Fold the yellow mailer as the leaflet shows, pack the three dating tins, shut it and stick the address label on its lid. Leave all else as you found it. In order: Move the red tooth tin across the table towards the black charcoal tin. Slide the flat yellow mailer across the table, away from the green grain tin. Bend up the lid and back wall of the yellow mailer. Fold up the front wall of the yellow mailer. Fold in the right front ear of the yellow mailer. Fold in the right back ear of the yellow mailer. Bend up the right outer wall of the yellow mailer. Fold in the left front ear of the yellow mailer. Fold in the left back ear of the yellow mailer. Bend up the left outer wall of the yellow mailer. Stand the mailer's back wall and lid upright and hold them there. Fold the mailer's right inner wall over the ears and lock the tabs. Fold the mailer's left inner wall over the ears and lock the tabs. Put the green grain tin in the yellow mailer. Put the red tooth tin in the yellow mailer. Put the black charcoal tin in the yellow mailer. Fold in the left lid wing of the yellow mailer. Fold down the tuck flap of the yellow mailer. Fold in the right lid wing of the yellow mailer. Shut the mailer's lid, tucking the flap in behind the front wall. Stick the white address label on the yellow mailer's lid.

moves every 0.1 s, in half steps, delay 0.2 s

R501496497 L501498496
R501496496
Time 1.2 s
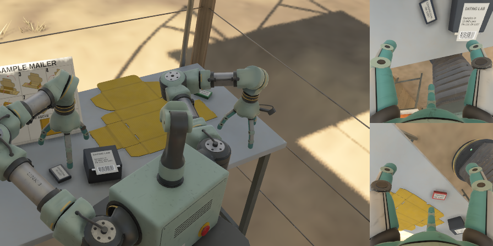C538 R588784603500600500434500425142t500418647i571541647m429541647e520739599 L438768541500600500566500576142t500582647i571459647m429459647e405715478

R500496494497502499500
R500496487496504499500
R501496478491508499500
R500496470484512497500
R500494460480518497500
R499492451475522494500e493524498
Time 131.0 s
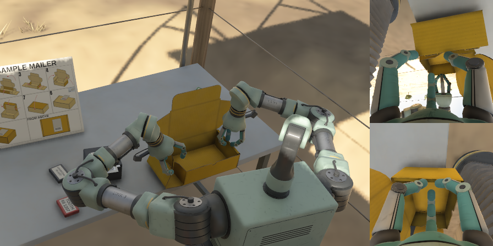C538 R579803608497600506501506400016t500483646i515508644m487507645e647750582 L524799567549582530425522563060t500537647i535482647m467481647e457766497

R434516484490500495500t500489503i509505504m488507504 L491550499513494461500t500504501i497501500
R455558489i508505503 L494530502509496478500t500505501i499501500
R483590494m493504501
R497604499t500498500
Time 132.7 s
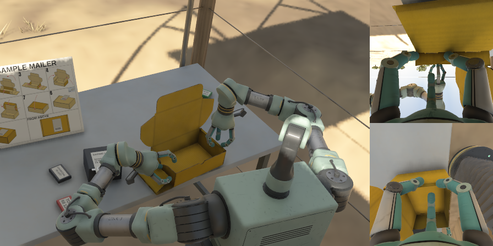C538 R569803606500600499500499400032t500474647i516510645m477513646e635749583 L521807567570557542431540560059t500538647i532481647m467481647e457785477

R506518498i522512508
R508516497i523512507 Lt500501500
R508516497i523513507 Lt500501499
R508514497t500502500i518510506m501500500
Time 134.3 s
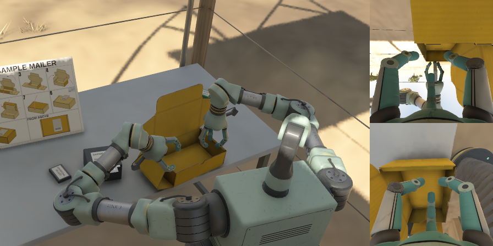C538 R561802602500600500510500401033t500476647i521513647m479512646e629747583 L522792567557571543420536548059t500538647i532482647m467481647e454773485

R501576497501500502500
R501548497
hold
hold
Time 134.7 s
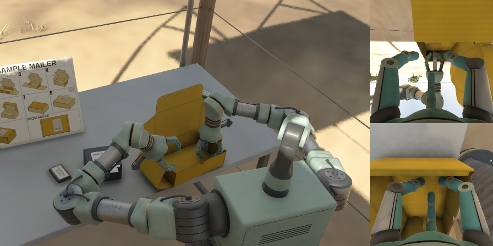C538 R559815601500600500513500401032t500476647i521512646m479512646e627756582 L522792567556571543419535547059t500538647i532482647m467481647e454773486

hold
R504498499
hold
hold
hold
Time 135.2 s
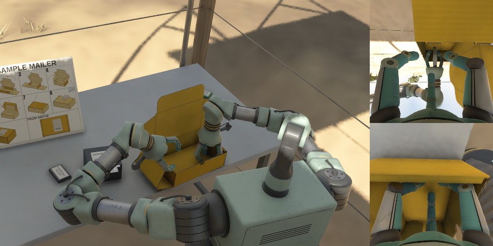C538 R559818600500600500513500401032t500476647i521512646m479512646e627758582 L522792567556571543419536547059t500538647i532482647m467481647e454773486

R504498501 L504498501
hold
hold
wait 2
R515496501500502500500 L501492497500502500500t500505500i505497500m495498500
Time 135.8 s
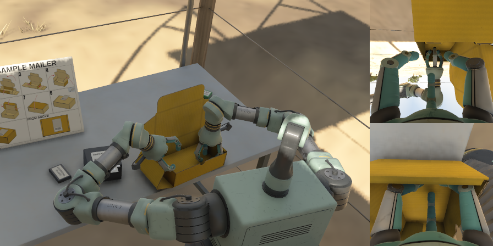C538 R559818601500600500513500401032t500476647i521512646m479512646e628758582 L523792567556571543419536547059t500538647i532482647m467481647e454773486

R531496504500504500500 L499488498t500503500i503498500m497498500
R547496506500506500500 L497484499502504499500t500511500i510494500m490495500
R560498506500506500500e547512500 L498482501502504499500t500503500i503498500m497498500
R565498504500506500500e555510499 L498482501502504499500t500509500i509495500m492495500
R567498503 L498482501500504500500t500503500i503498500m497498500
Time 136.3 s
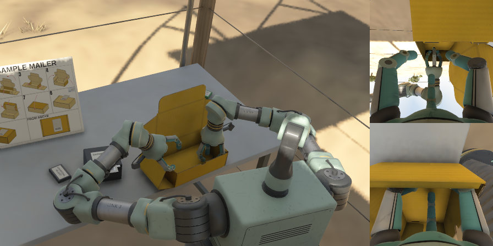C538 R563818601500600500511500401032t500476647i521512646m479512646e631757582 L522791567557571542420536548069t500543647i537479647m463479647e454772486

R567498503500504500500 L496482499500504500500t500511500i510494500m490494500
R563498503500504500500 L496482499500504500500t500504500i503498500m497498500
R556498501500506500500 L495484498500504500500t500510500i509495500m491495500
R547498500 L492488496502504499500t500515500i514492500m486492500
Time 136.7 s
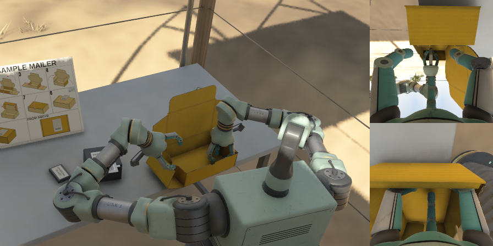C538 R572818602500600500508500400032t500476647i521512646m479512646e640759582 L522789568558570541421536550086t500551647i544475647m456475647e454771486

R532498499 L490490495502504499500t500518500i517490500m483490500
R516498503 L490494495502504499500t500514499i512493499m488493499
R489502510 L494508502
R468508522 L500524511500502500500
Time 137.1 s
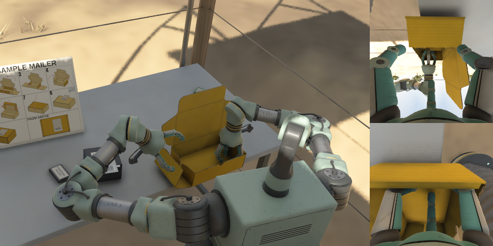C538 R580818603500600500506500400032t500476647i521512646m479512646e647759581 L520787567559570540422536552120t500568647i559466648m441466648e453770486

R461518527 L505538519
R467528525 L506542523
R480536516 L507532519t500499500
R492540507
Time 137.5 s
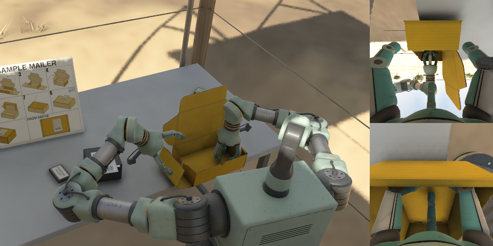C538 R577820605500600500506500400032t500476647i521512646m479512646e643759581 L520789569560570540423536553133t500575646i564463647m436463647e454771486

R497542503t500498501m498500501
R500542500t500497501
Rt500500501i499499501m500497501 L499502504
Rt500503499i495497499m504495499
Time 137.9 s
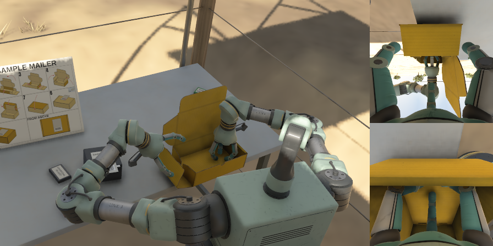C538 R574821607500600501505501400029t500479645i521512645m482513645e640760582 L521793570560570540423535554133t500574646i564463646m436463646e455773488

Rt500507498i490494497m509492496
Rt500508497i488493495m511490495
Ri492494497m507493497
Rt500501501i499498500m501498500
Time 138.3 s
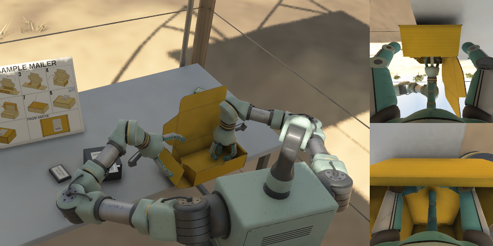C538 R574821608499600502505502400020t500482643i516510643m487510643e639760581 L520794571560570540423536553133t500574646i564463646m436463646e455774488

Rt500495505i506502504m494503504 L504516499
Rt500493506i508504505m492504505 L510550503
Rt500492505i509505505m491505505 L515580505
Rt500493505i508505505m491505505 L516596509
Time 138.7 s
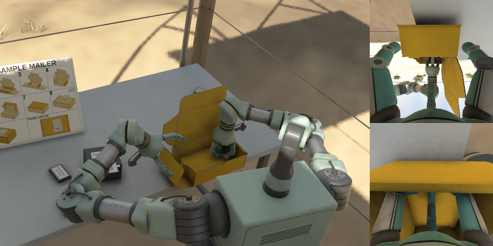C538 R574822609499600503505503400005t500487640i509505640m493504640e640760582 L520794571560570540423536553133t500574646i564463646m436463646e455774488

Rt500493505i508505505m491506505 L517590511
Rt500493505i508506505m491506505 L517574513
Ri509506505m491506505 L523548515501500497500
Rt500492505m491506505 L526524518502498493500
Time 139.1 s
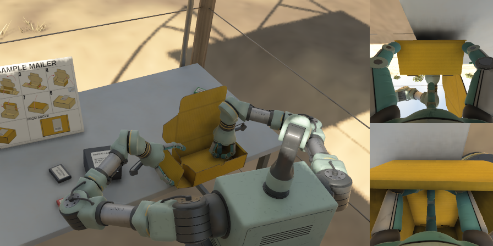C538 R574822609499600503505503400010t500485642i511505641m490505641e640760581 L523807572560570539423536553133t500574646i564463646m436463646e458780487

L526496518501494485500
L519474517501490478500
Rm491506504 L514462514499488473500t500496501i495503501m505503501
L516462513496486472500t500488502i484509503m515509503
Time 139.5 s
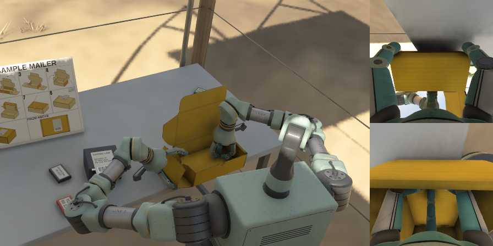C538 R574822609499600503505503400012t500485642i512506642m489506642e640760581 L526813575562568540424538553133t500574646i565463646m436463646e461785488

L519472510496488476500t500480503i474515503m525515503
L520480508t500471500i462521498m537521498
Rt500492504 L518488504t500481499i468514498m529517498
Ri508506504 L517494500t500484498i461512496m534519495
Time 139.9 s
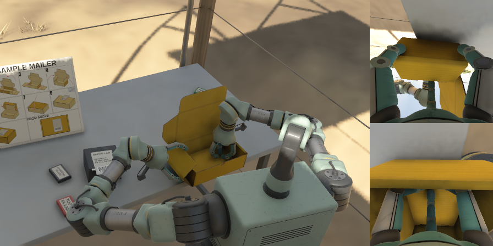C538 R574822609499600503505503400013t500484642i513506642m487506642e640760581 L529807576568559544427549548111t500562649i558471648m445468649e462787488

L520494497t500483498i464505496m537522493
L521496494499498498500t500479496i459506491m543525487
L523498494500498500500t500474493i459503490m545525485
R505534490t500493504i507505504m494504504 L526496495499498503500i460501491m544525486
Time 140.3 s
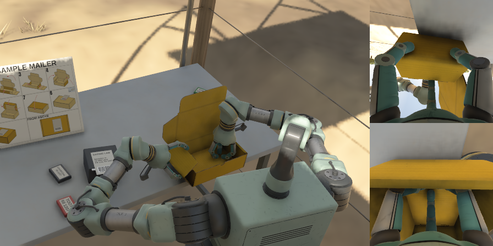C538 R574822609499600503505503400014t500484642i513506642m487507642e640760581 L530806576568558544427551546094t500551648i551485648m448471649e463788488

Rt500495503i503503503m496502503 L529494498499500504500i466496494m540526488
Rt500497503i500501502m499501502 L530492500498502507500t500481496i471493496m538526489
Rt500498503m500500502 L531494497497504510500t500480496i471492496m538527489
Ri499501502 L531496497496504512500i470493495m540528487
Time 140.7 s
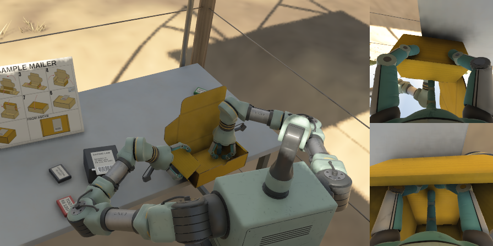C538 R574822608499600502506502400016t500484642i515507642m487508642e640760581 L532807575566561544425550544082t500546646i542490645m450471648e463788489

Rt500495504i503503503m496501503 L532496499495504515500
Rt500492504i505504504m494503504 L532496499494504517500
Rt500490505i507505505m492505505 L533496503492506524500i473495494m538526488
Ri507506505 L534496507491508535500
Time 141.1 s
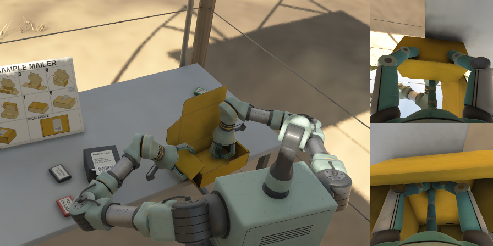C538 R574822608499600502506502400007t500488641i511505641m490505641e640760581 L535807574562567541422546543079t500545646i539487646m450474648e464785493

Rt500490505i508506505m491505505 L535494509490510544500t499482496i476497495m540524488
Ri508506505m491505505 L534496511491512550500i475509492m542517489
Rm491505505 L529496511491512552500
Rt500491505 L527498509492512554500
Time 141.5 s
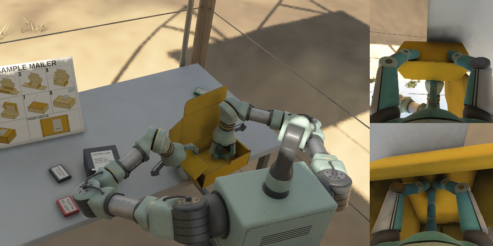C538 R574822608499600502506502400010t500486641i512505641m490506641e640760581 L539807574551579535416535542078t500545646i535484646m447478647e466779502

Rm491505505 L525502506493510556500i484503496
Rt500491505i507506505 L523508504492510558500
L523516504490508559500
L520524503487506558500
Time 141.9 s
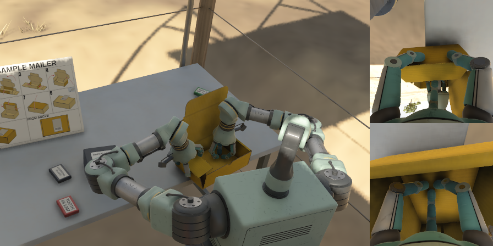C538 R574822608499600502506502400011t500486641i513506641m489507641e640760582 L541809575528592528411514542069t500543645i525492642m445480647e472767516

L519526499489504551500i492499498
Ri508506505 L513524495492504537500
L508518493496506525500
L501508491499506515500t500488498i496497500m531513492
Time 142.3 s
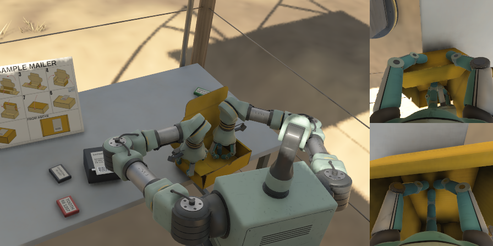C538 R574822608499600502506502400012t500486641i513506641m489507641e640760581 L542811576500598522409491541062t500541645i520494641m449478647e483757528

L500510489500508511500
L499510485500508511500e507486506
L498512484e504482505
Le501480504
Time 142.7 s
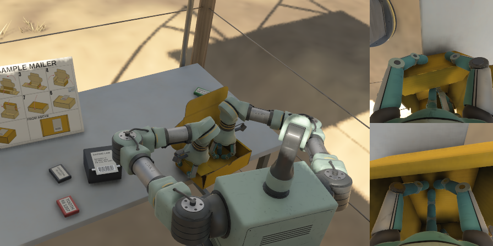C538 R574822608499600502506502400012t500486641i513506641m489507641e640760581 L543813576490597520410482540053t500539645i518494641m459481644e487754531

L498510482500506506500
L497510480
hold
L496504482
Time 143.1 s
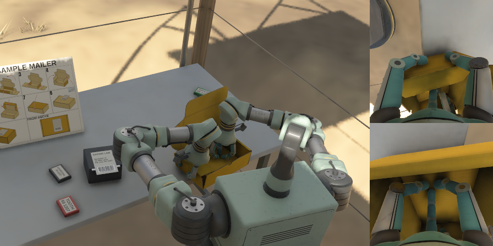C538 R574822608499600501506502400012t500486641i513506641m489507642e640760581 L543814575488597521411480540053t500538645i517493641m458482644e487751532

L496500484
L496498484
L495494485
L495492487
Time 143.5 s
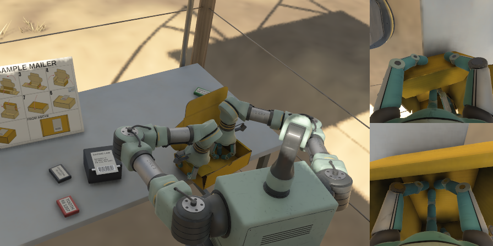C538 R574822608499600501506501400012t500486641i513507641m489507642e640760581 L543814575487597522411479540052t500537645i517493641m457482644e487751532

L495490487
L496486489499508504500
L497484491
L497482491
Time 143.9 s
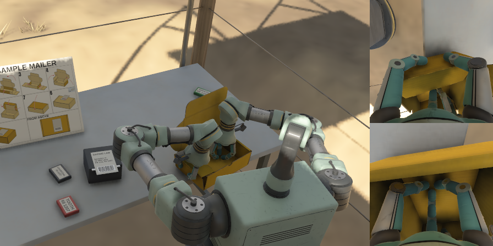C538 R573822608499600501506501400012t500486641i513507641m489508642e640760581 L543813574487597521411479540052t500536645i517492642m456481644e487751532

L497482491
hold
L497486492
hold
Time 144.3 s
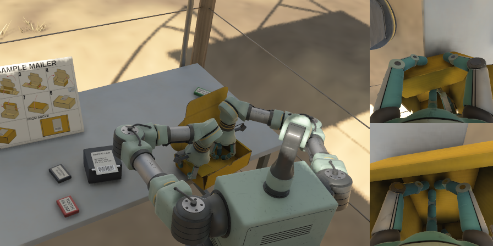C538 R573822608499600501506501400012t500486641i513507641m489508641e640760581 L542813574486597520411479540052t500535645i516491642m455480644e487750532

L497488492
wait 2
Rt500489505m491504505 L503490503499494498500t500494499i500499500m530513496
Rt500488505i509505505m489504505 L509492514497482491500t500499500i508495502m521508499
Rt500487505i510506505m488505505 L511490519495476487500t500511502i522486505m505499502
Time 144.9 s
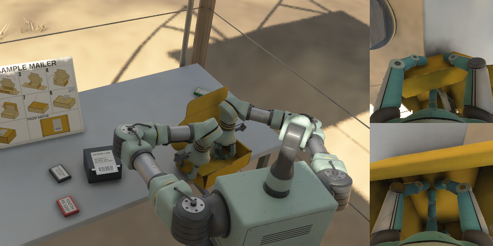C538 R573822608499600501506501400012t500487641i513508641m489508641e640760581 L542812573486597520411479540052t500535645i516491642m455480644e487749532

Rt500486505i511506505 L512486521496478484500t500506501i518488504m505500502
R508536497t500484506i513508506m486507506 L514486516496488484500t500513500i522485502m496497501
R508538497t500482507i515509507m483508507 L514490510498496482500t500506500i513491500m500500501
Rt500480508i518511508m481510508 L518492502499504479500t500514500i517488499m492496501
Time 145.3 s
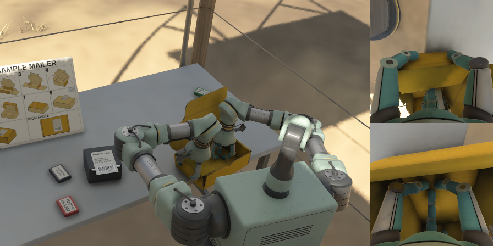C538 R573822608499600501506501400013t500485641i513507641m488508641e639760581 L544811575491598516405487529072t500544647i536481646m459476646e488751532

Rt500477508i520512508m478511508 L518492496500506477500t500509500i511492499m496498500
Rt500475509i522513509m477511508 L513488495508508469500t500516499i515489498m490494500
Rt500475508i523513508m476511508 L504484494515506460500t500519498i509495500m488493499
Rt500475508i523514508m476511508 L498482494525504452500t500517498i503499501
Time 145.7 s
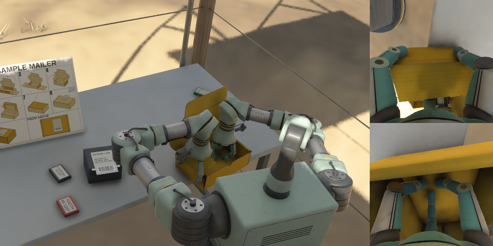C538 R573822608499600502506502400021t500481642i515509642m485510642e639760581 L547810576502599515404497530101t500559647i554469646m453473647e487754531

Rt500475507i524514508m477511507 L493482494530504449500t500511498
Rt500476506i523513507m478510506 L492482495534502447500t500497501i496501501m498499500
Ri522513506m479509505 L492480495538502448500t500491502
Rt500482503 L494482496541500449500t500491502i496500501
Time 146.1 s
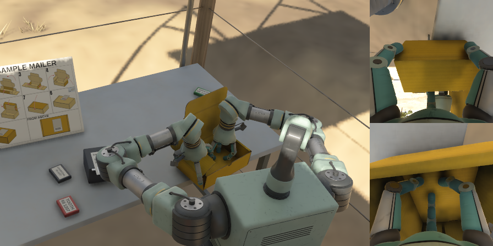C538 R573821608499600502506502400037t500472647i522512646m477514646e639760582 L548807575526593527407516533127t500578644i561467646m442467646e477763522

Rt500485503m483507504 L497484499540500453500t500495501i495500501
Rt500488502m485506504 L498488501530500466500t500495501i492502501m506504501
Rt500507498i498499500m504496499 Lt500489501i484507501m515509501
Rt500521493i483490493m520488492 Lt500483501i476512500m522513500
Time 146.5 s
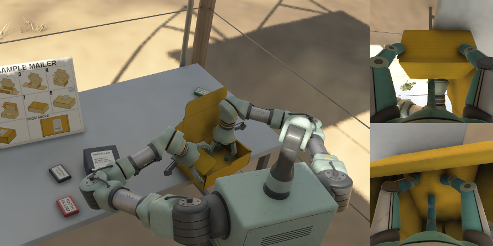C538 R573820608499600502506502400052t500464649i526515647m470518648e639760582 L547804574549575544414533539119t500568647i559467647m442467647e469777507

Rt500531488i471483485m532481484 L501500504503498497500t500488500i484508500m513507500
Rt500532486i466481480m536479480 Lt500509499i507493499m487492499
Rt500524490i480489487m520488488 L506498504t500515499i512489499
Rt500486508i519513510m483511510 Lt500516498i512489498
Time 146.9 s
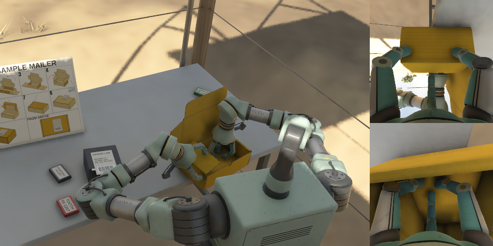C538 R573822610499600504506504400010t500480641i507504638m491505638e639760582 L547803574553570548416536541088t500555647i549475647m460477647e467782501

Rt500479512 Lt500509498i507493498
Rt500475513i518512510m482512510 Lt500505499
Rt500476511i518512510m481513510 Lt500501500i501497500
Rt500476509i519513509m480514509 Lt500499500i499499500
